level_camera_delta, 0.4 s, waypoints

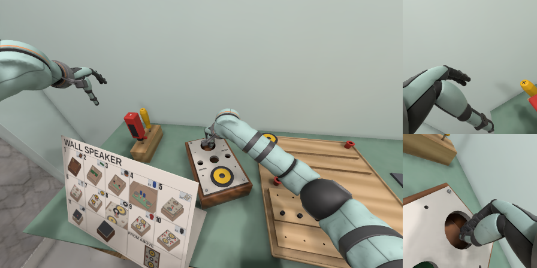R 22 441 423, 0 100 0, -37 0 93, 0, tips 13 30 105, 17 39 104, 4 41 105. L -358 205 461, -2 93 38, 5 38 -92, 81, tips 13 8 104, 18 -86 105, 3 -87 105. Base. Head 9 29. Camera 522, -2 67 74, 100 3 0

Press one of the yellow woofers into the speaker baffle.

R514500511t500507499i500499500m500499499 L500500500t500500500i500500500m500501500
